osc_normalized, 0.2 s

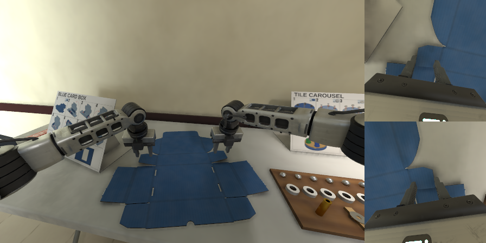R 605 -175 53, 26 0 -97, 6 -100 2, 45. L 583 158 52, 25 2 -97, 5 -100 -1, 45. Base. Camera 132 -1 409, 91 -1 -42, -1 -100 0

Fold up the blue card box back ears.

[-0.003, -0.023, -0.122, 0.228, 0.013, -0.001, 0.18, -0.006, 0.021, -0.122, -0.213, -0.009, -0.003, 0.19, 0.000, 0.000, 0.000]
